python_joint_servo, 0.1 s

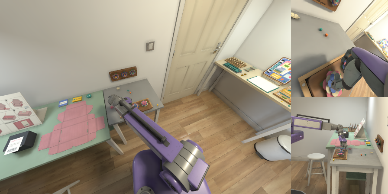R joints -36 81 82 -37 -80 92, 583 250 51, 0 0 -100, 65 -76 0, 22, tips 16 19 106, 16 77 105, 7 36 86, -9 31 78, -18 32 70. Torso joints 641. Base. Camera 31 161 816, 63 -10 -77, -15 -99 0
arm.servo_j([-0.625, 1.411, 0.082, -0.653, -1.400, 1.604])
arm.gripper.move(0.022)
arm.move_thumb(0.016, 0.019, 0.106)
arm.move_index(0.016, 0.077, 0.105)
arm.move_middle(0.007, 0.036, 0.086)
arm.move_ring(-0.009, 0.031, 0.078)
arm.move_little(-0.018, 0.032, 0.070)
torso.move(0.641)
base.move(0.000, 0.000, 0.000)

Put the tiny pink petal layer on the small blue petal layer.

arm.servo_j([-0.691, 1.423, 0.123, -0.646, -1.446, 1.648])
arm.move_thumb(0.017, 0.019, 0.106)
arm.move_little(-0.018, 0.032, 0.071)
